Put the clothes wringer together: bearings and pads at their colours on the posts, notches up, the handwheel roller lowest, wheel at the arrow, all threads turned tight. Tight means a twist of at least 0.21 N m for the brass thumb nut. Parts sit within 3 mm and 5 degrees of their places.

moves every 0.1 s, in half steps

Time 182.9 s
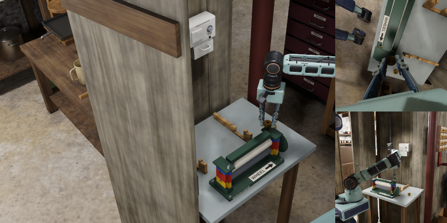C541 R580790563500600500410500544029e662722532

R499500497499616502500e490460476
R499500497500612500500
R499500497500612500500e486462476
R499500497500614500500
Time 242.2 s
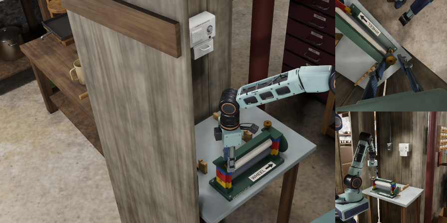C541 R536790513500600499512499401046e613685488

R505468498500500500514
R517450491
R530436483500500500528
R539430479
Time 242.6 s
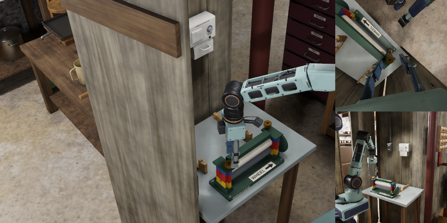C541 R539779511500600499512500401066e618681482

R539434478500500500514
R530452483
R522468489
R512486495
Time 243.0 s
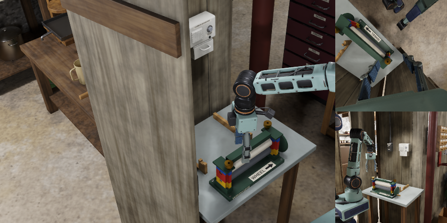C541 R546768507499600500512500401080e625678471

hold
hold
hold
hold
